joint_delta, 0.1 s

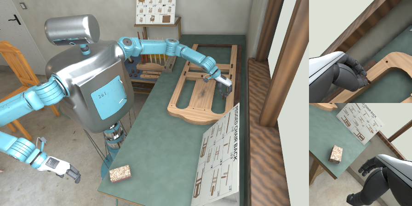R joints 108 121 -112 136 84 -51 -10, 291 -401 167, 0 0 -100, 91 42 0, 64, tips 15 7 124, 21 86 125, 5 86 125. L joints 58 63 -58 79 50 -56 44, 568 493 106, 0 0 -100, -92 -39 0, 3, tips 15 -39 124, 24 -59 125, 6 -55 125. Torso joints 341. Base. Camera 910 -436 896, -54 53 -65, 77 63 -13

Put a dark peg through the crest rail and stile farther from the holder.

R500501500500501500499501t499500500i500500500m500501500 L551390490417453462514497t501487495i498508497m500506497 B500500500
